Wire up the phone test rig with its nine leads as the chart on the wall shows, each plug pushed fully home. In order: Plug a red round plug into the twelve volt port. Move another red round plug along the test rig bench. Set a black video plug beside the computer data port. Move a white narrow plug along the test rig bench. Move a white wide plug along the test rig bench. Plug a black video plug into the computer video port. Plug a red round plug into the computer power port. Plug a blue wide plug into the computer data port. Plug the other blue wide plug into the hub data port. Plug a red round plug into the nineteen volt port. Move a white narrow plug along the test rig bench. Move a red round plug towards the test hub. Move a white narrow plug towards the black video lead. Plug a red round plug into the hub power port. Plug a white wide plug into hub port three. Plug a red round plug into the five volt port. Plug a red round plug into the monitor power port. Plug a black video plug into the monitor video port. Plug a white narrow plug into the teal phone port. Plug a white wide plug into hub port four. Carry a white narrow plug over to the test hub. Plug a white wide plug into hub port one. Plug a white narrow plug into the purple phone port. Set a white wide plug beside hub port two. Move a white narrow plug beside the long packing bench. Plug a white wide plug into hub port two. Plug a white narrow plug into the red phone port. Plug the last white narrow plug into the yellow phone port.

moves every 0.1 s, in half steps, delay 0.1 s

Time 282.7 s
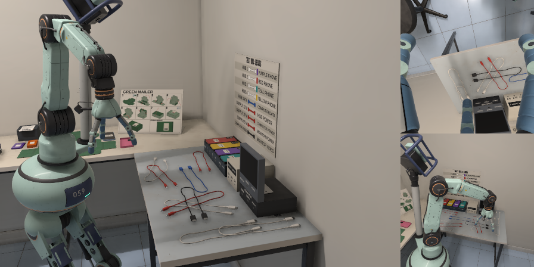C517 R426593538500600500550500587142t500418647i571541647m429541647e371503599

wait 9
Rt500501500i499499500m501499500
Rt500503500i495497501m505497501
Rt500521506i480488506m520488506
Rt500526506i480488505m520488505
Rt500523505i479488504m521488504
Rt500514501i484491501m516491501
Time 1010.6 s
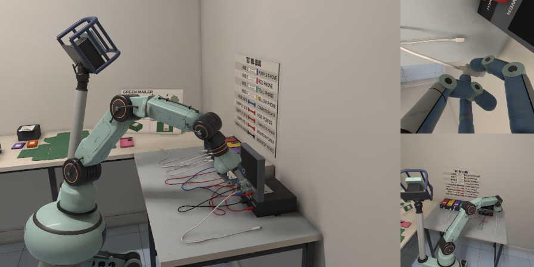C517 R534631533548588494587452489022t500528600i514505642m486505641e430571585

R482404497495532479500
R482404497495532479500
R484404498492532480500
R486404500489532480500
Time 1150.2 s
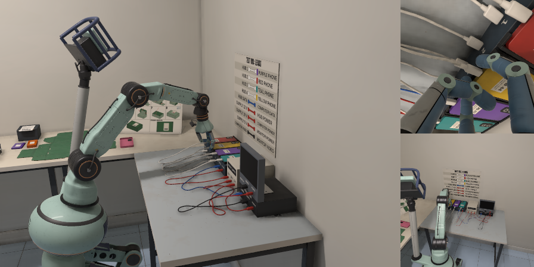C517 R510655696514599503596486525033t500527600i520510646m480510647e430576649

Rt500501502
R500496500t500490513i502502492m498502492
R494478498t500464529i515510495m485510495
R490460497500496500500t500432541i526516502m474516502
R486460495493470503500t500438530i524514505m476514505
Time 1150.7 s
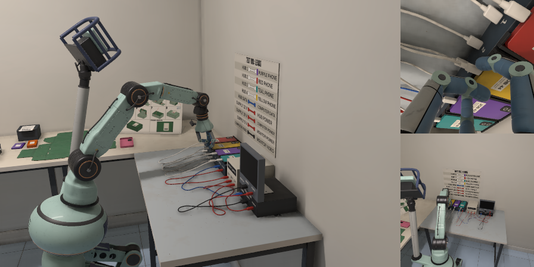C517 R509652696514599503596486525028t500506624i526515641m474515642e428574648

R483468493484444506500t500455514i514508504
R481478492479430505500m495503501
R480486490477424501500t500491500
R480494490478426497500t500497500
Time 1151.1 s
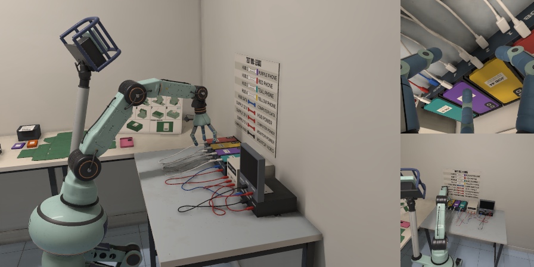C517 R505646694511599497577494563087t500450647i545526647m455526647e426573648

R480498490479426495500
R480500490480426493500
R479502488480426490500
R478502487482426487500
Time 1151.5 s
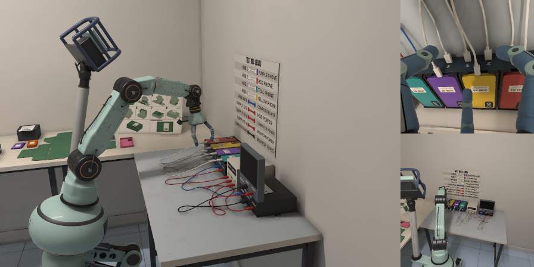C517 R501645691520597489531504595089t500448647i545526647m455526647e420568646

R478502487484426484500
R478502487486426482500
R478504487490428480500
R476504485492428480500
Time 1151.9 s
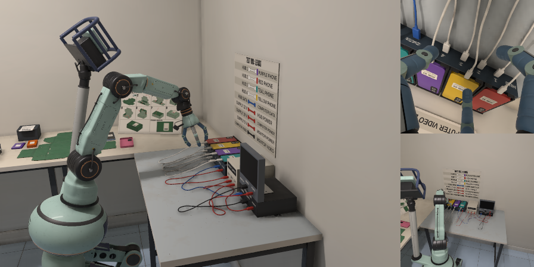C517 R497646689537593494477515596089t500448647i545526647m455526647e409561638

R476504483494432481500
R480504486498448486500
R485502490500466490500
R492500494501484496500
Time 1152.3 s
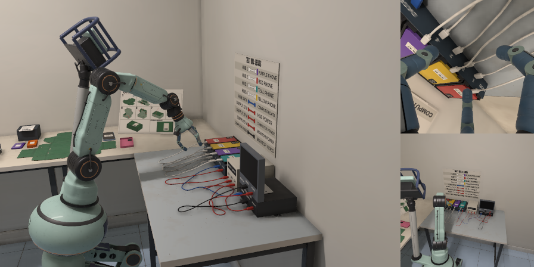C517 R493647686548587510440524577089t500448647i545526647m455526647e400557630

R497500498501494498500
hold
hold
R508500479
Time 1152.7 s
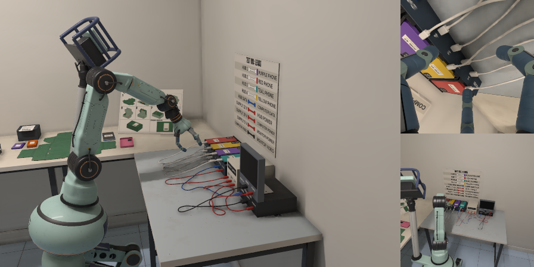C517 R492647686549586513437525573089t500448647i545526647m455526647e400556629

R515500452
R522500417
R528500392
R530500382
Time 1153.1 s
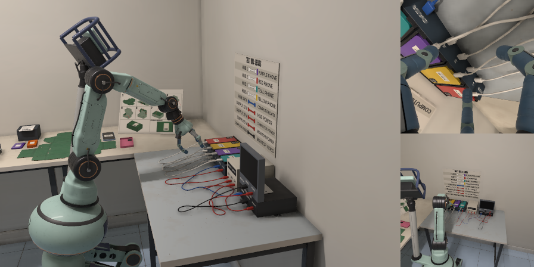C517 R495647673548587513437524573089t500448647i545526647m455526647e396555626

R530500382
R530498382497502500500
R533500378
R531502384
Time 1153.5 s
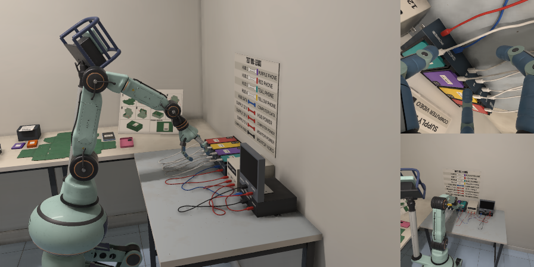C517 R502647647548587513437524574089t500448647i545526647m455526647e395555626

R529500390
R523500413
R513502443
R507500473
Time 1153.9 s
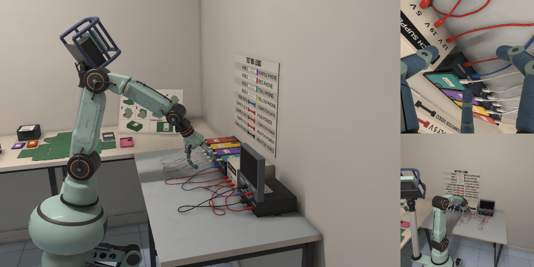C517 R507647626548587513437524574089t500448647i545526647m455526647e399556625

hold
hold
hold
B497499500
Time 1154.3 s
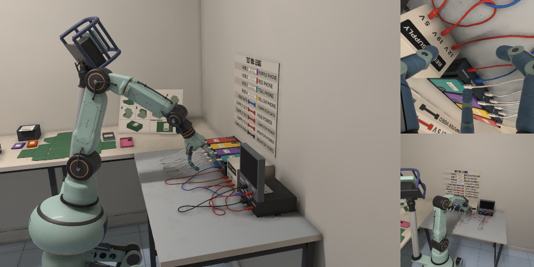C517 R508647624548587512437525574089t500448647i545526647m455526647e400556625

B488496500
B475491500
R495498497 B461486499
B451483499
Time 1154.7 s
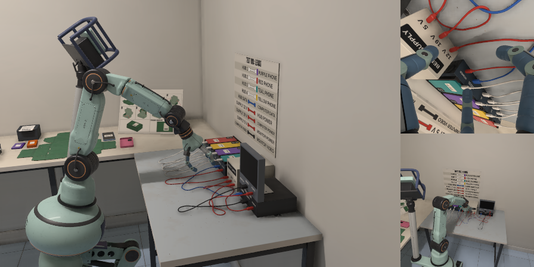C517 R502647620548587512437525574089t500448647i545526647m455526647e391556619

B446481499
B443480499
B443480499
B448482499
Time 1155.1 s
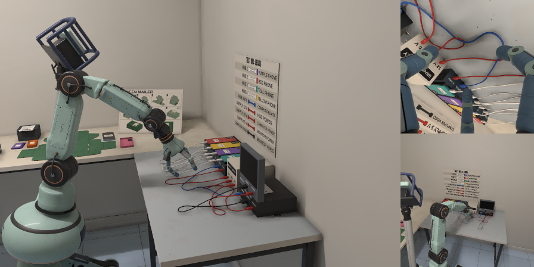C517 R480647605548587512437525574089t500448647i545526647m455526647e369556605

B456484500
B465488500
B477492500
hold
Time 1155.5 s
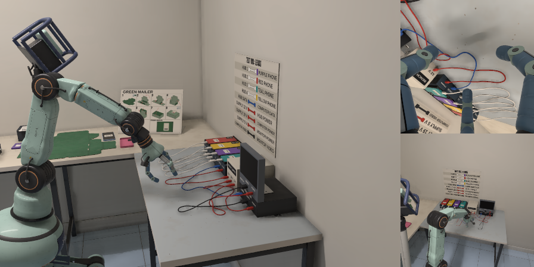C517 R463647595548587512437525574089t500448647i545526647m455526647e355556596

hold
hold
hold
hold
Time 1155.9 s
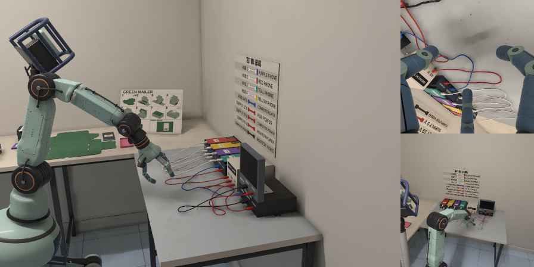C517 R463647595548587512437525574089t500448647i545526647m455526647e355556596

hold
hold
R522500489
R547500475
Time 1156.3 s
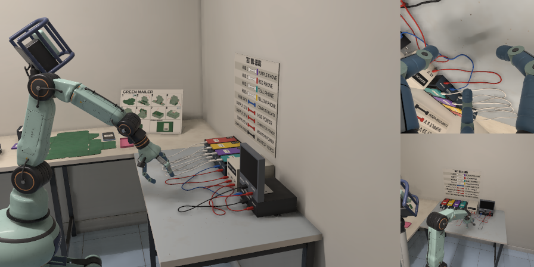C517 R464647594548587512437525574089t500448647i545526647m455526647e355556596

R580502459
R603500448
R615502442
R618502441
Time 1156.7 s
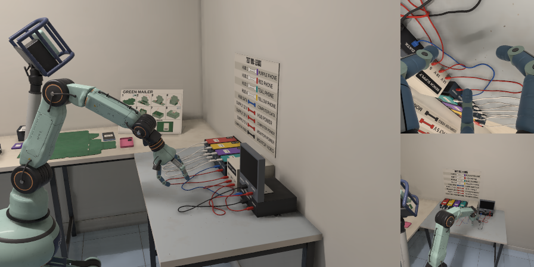C517 R485647583547587512437524574089t500448647i545526647m455526647e375564592

R616500440500498497500
R616500440
R615500442
R607500446
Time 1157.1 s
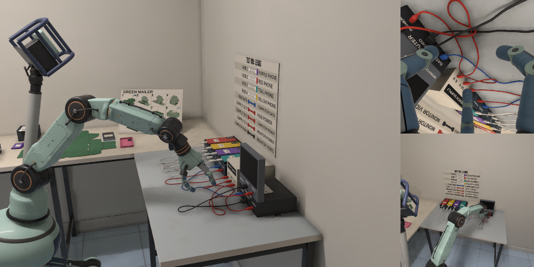C517 R510647570547587512436524573089t500448647i545526647m455526647e397581583

R584502457
R556502473
R526498487
hold
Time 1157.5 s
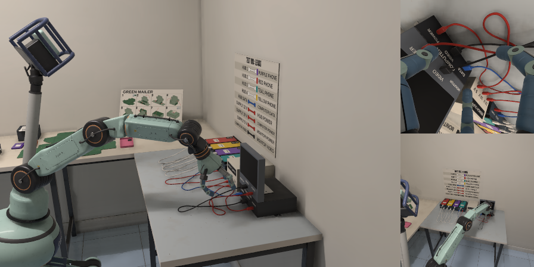C517 R523647563547587512436524573089t500448647i545526647m455526647e409598577

R503498500
hold
hold
R493490495
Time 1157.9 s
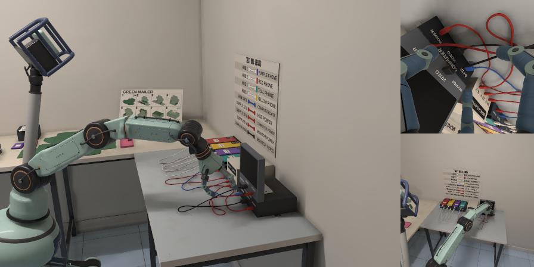C517 R523647563548587512437525573089t500448647i545526647m455526647e409598577

R486476492
R476460488
R468450482
R465444480
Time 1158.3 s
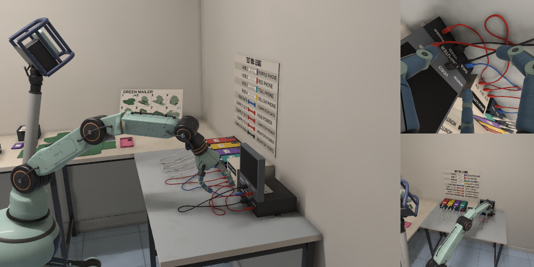C517 R518639561548587512437525573089t500448647i545526647m455526647e405592577

R462442481
R466446483
R467448481
R475460487
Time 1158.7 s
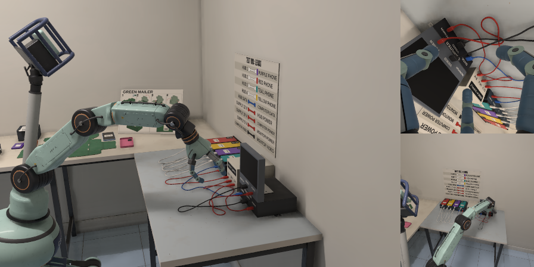C517 R510627557549587512437525573089t500448647i545526647m455526647e399585576

R483472493
R492488497
R497496498
hold
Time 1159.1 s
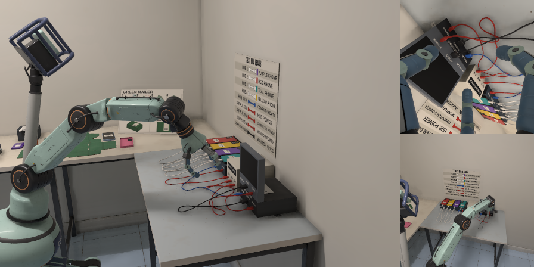C517 R508624556548587512437525573089t500448647i545526647m455526647e397583576

hold
hold
hold
hold
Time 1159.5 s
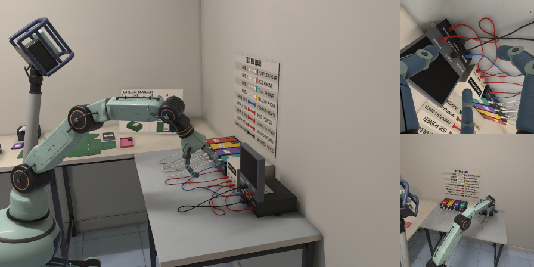C517 R508624556548587512437525573089t500448647i545526647m455526647e397583576

hold
hold
hold
hold
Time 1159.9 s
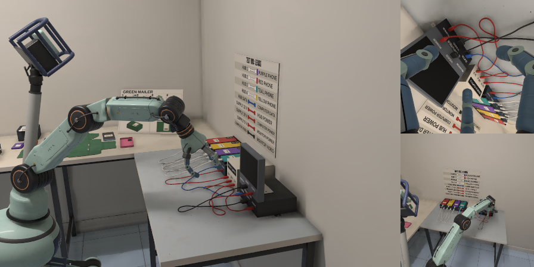C517 R508624556548587512437525573089t500448647i545526647m455526647e397583576

done
